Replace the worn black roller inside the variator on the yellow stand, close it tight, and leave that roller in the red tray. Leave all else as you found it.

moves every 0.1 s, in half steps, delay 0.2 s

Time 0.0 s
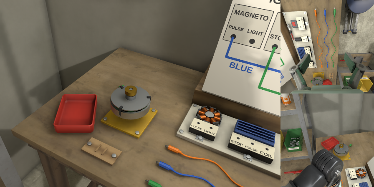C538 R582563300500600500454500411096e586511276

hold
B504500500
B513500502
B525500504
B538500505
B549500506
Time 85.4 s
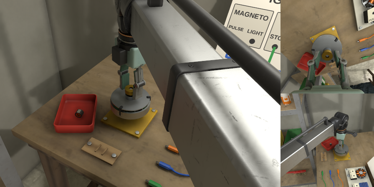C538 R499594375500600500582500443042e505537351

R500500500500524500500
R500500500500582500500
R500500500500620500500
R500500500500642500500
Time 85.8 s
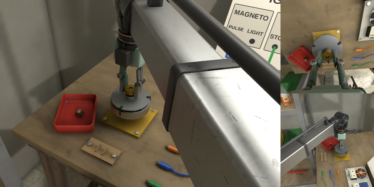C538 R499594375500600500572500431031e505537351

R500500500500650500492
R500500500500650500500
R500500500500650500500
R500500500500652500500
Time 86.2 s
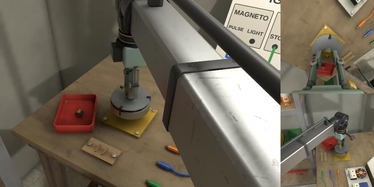C538 R499594374500600500504500400030e505537351

R500500500500652500500
R500500500500652500500
R500500500500652500500
R500500500500652500500
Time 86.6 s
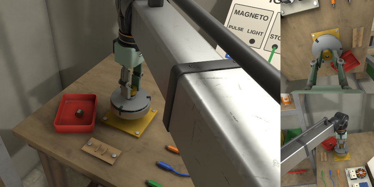C538 R499594374500600500418500443030e505537350

R500500500500652500500
R500500500500652500500
R500500500500652500500
R500500500500652500500
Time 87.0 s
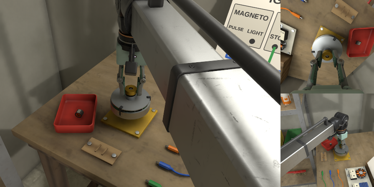C538 R499594374500600500402500518030e505537350

R500500500500650500500
R500500500500650500500
R500500500500652500500
R500500500500652500500
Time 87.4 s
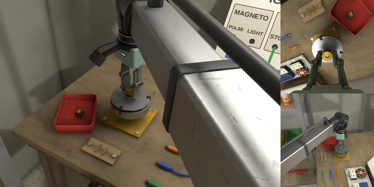C538 R499594374500600500453500588030e505537350

R500500500500652500500
R500500500500652500500
R500500500500648500500
R500500500500626500500
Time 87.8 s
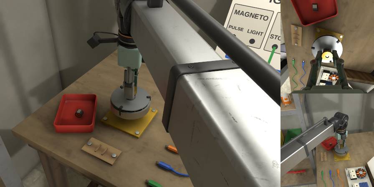C538 R499594374500600500540500592030e505537350

R500500500500594500511
R500500500500536500500
R500500500500476500500
R500500500500418500500
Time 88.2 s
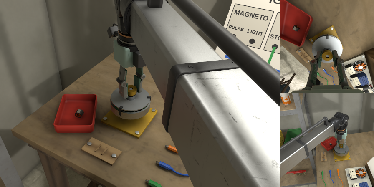C538 R499594375500600500584500554042e505537350

R500500500500380500500
R500500500500358500500
R500500500500352500500
R500500500500350500500
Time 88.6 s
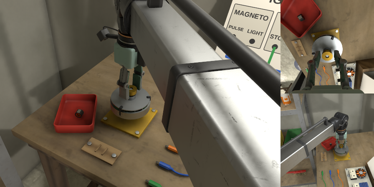C538 R499594374500600500540500592042e505537350

R500500500500348500500
R500500500500348500500
R500500500500348500500
R500500500500348500500
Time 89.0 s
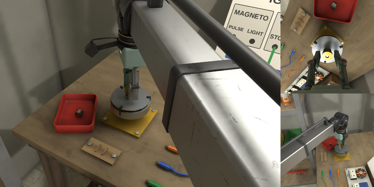C538 R499594374500600500453500588042e505537350

R500500500498348499500
R500500500498350499500
R500500500500350500500
R500500500500348500500
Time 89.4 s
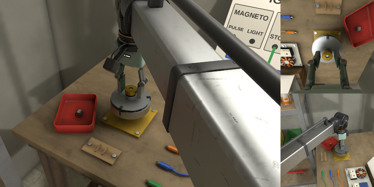C538 R499594374500600500402500519042e505537350

R500500500500348500500
R500500500500348500500
R500500500500350500500
R500500500500348500500
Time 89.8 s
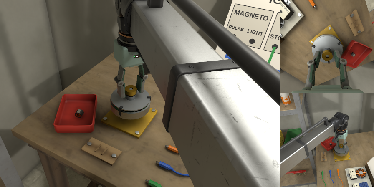C538 R499594375500600500424500435042e505537350

R500500500500348500500
R500500500500348500500
R500500500500350500500
R500500500500350500500
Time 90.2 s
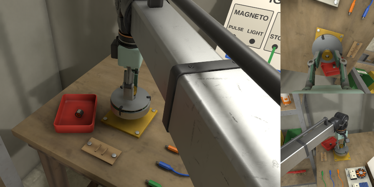C538 R499594375500600500504500400042e505537350

R500500500500348500500
R500500500500348500500
R500500500500352500500
R500500500500374500500
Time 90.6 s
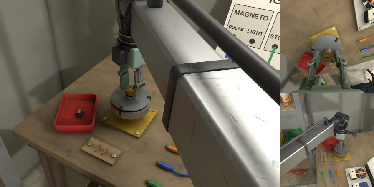C538 R499594375500600500581500441042e505537351

R500500500500402500500
R500500500500440500500
hold
hold
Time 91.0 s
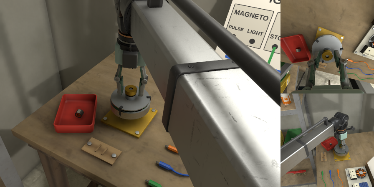C538 R499594375500600500600500500042e505537351

hold
hold
R500500500500524500484
R500500500500554500500
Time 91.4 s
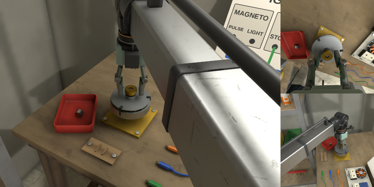C538 R499594375500600500600500504042e505537350

R500500500500594500500
R500500500500624500500
R500500500500642500500
R500500500500648500500
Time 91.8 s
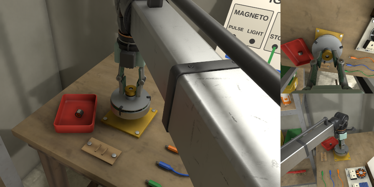C538 R499594375500600500591500459031e505537351

R500500500500650500492
R500500500500650500500
R500500500500652500500
R500500500500652500500
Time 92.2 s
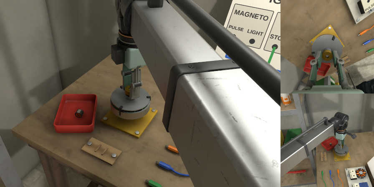C538 R499594374500600500516500401031e505537351

R500500500500652500500
R500500500500652500500
R500500500500652500500
R500500500500652500500
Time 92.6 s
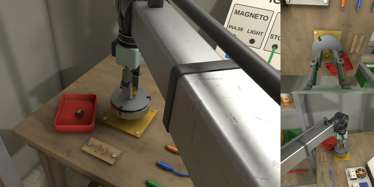C538 R499594374500600500432500426031e505537350

R500500500500652500500
R500500500500652500500
R500500500500652500500
R500500500500650500500
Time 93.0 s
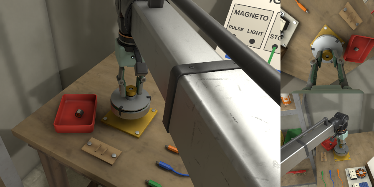C538 R499594374500600500400500496031e505537350

R500500500500650500500
R500500500500652500500
R500500500500652500500
R500500500500652500500
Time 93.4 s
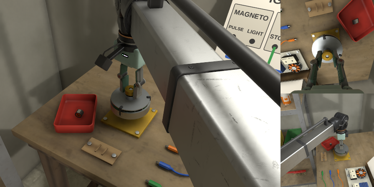C538 R499594374500600500434500576031e505537350

R500500500500652500500
R500500500500652500500
R500500500500652500500
R500500500500648500500
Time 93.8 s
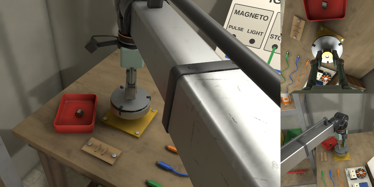C538 R499594374500600500519500598031e505538350

R500500500500626500500
R500500500500594500511
R500500500500536500500
R500500500500478500500
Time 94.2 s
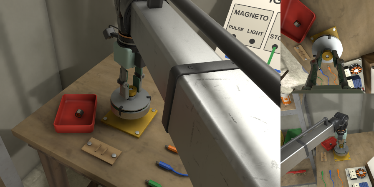C538 R499594375500600500582500558031e505538350

R500500500500422500500
R500500500500384500500
R500500500500364500500
R500500500500358500500
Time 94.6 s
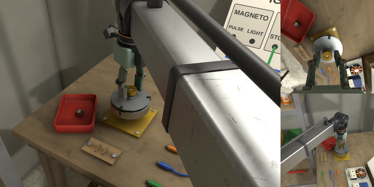C538 R499594375500600500560500580042e505538350

R500500500500356500500
R500500500500356500500
R500500500500354500500
R500500500500354500500
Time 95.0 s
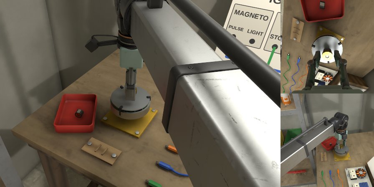C538 R499594374500600500480500598042e505538350

R500500500500354500500
R500500500500356500500
R500500500498356499500
R500500500498356499500
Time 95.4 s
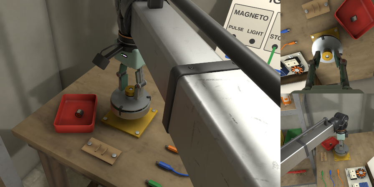C538 R499594374500600500412500548042e505538350

R500500500500354500500
R500500500500354500500
R500500500500354500500
R500500500500354500500
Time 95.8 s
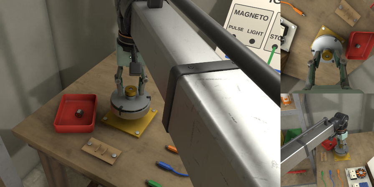C538 R499594374500600500406500465042e505538350

R500500500500356500500
R500500500500356500500
R500500500500356500500
R500500500500354500500
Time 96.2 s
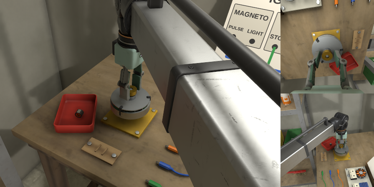C538 R499594374500600500465500406042e505538350

R500500500500354500500
R500500500500354500500
R500500500500354500500
R500500500500360500500
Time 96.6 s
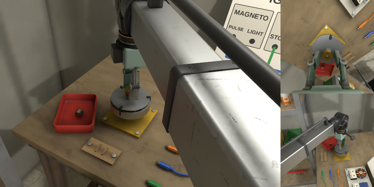C538 R499594375500600500549500413042e505538350

R500500500500380500500
R500500500500406500500
R500500500500442500500
hold
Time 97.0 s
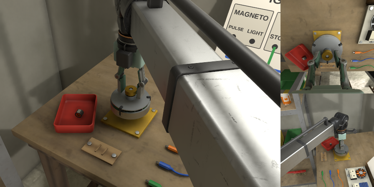C538 R499594375500600500595500469042e505538350

hold
hold
hold
R500500500500524500477
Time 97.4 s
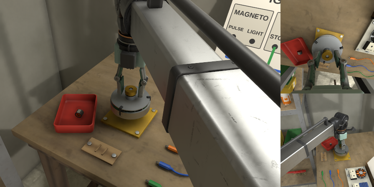C538 R499594375500600500598500480042e505538350

R500500500500550500500
R500500500500588500500
R500500500500616500500
R500500500500634500500
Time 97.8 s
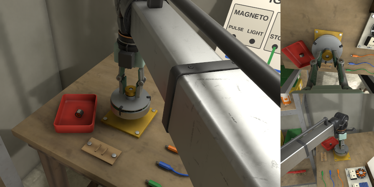C538 R499594375500600500590500457031e505538351

R500500500500640500500
R500500500500642500500
R500500500500644500500
R500500500500644500500
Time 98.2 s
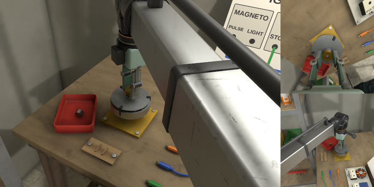C538 R499594375500600500531500405030e505538351

R500500500500644500500
R500500500500644500500
R500500500500644500500
R500500500500644500500
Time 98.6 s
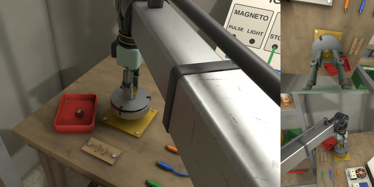C538 R499594374500600500449500414030e505538350

R500500500500644500500
R500500500500644500500
R500500500500640500500
R500500500500620500500
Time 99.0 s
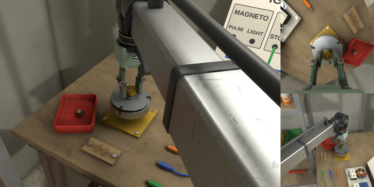C538 R499594374500600500400500493030e505538350

R500500500500596500500
R500500500500576500500
R500500500500566500500
R500500500500564500500
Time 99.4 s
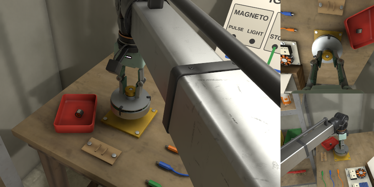C538 R499594374500600500412500548030e505538350

R500500500500562500500
R500500500500562500500
R500500500500562500500
R500500500500562500500
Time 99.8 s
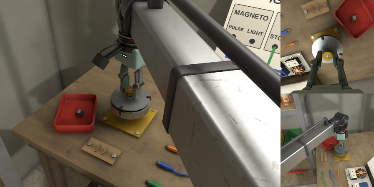C538 R499594374500600500432500573030e505538350

R500500500500562500500
R500500500500562500500
R500500500500560500500
R500500500500562500500
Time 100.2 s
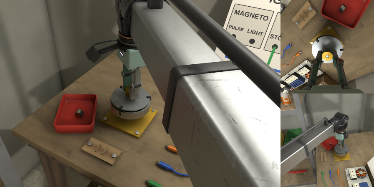C538 R499594374500600500463500593029e505538350

R500500500500560500500
R500500500500550500500
R500500500500538500500
R500500500500494500500
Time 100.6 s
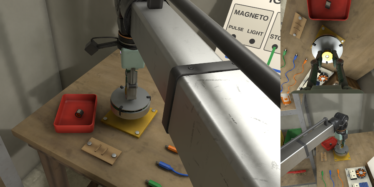C538 R499594374500600500495500600028e505538350

hold
hold
R500500500500490500500
hold
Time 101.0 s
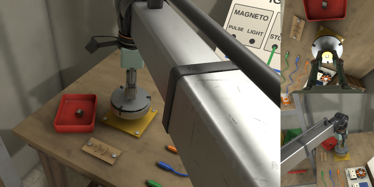C538 R499594374500600500495500600028e505538350

R500500500500494500519
hold
R500498500
R500486500
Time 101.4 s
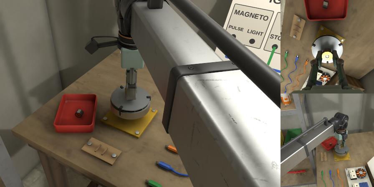C538 R499594374500600500493500600046e505538350

R500472500500498500510
R500450500
R500432500500500500522
R500412500
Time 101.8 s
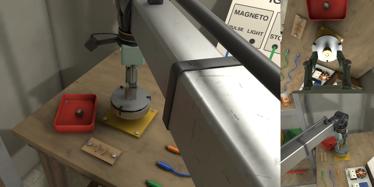C538 R499590375500600500492500600058e505534350

R500402500
R500408500
R500420500
R500442500
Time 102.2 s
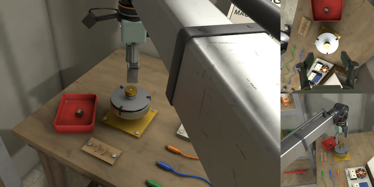C538 R499573374500600500492500600080e505520350

R500460500
R500480500
hold
hold
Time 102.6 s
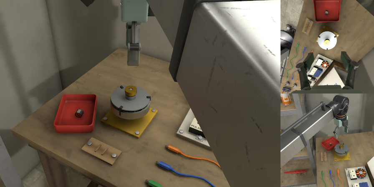C538 R499566375500600500492500600080e505513350

hold
hold
hold
hold
R497500501
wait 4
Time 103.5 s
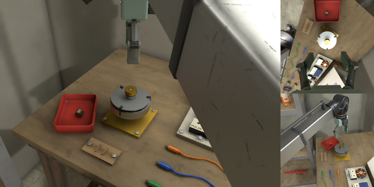C538 R498566375500600500492500600080e505513351

hold
hold
hold
hold
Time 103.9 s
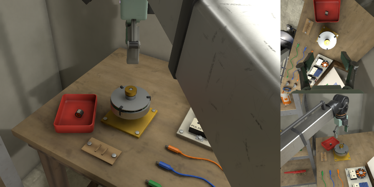C538 R498566375500600500492500600080e505513351

hold
hold
hold
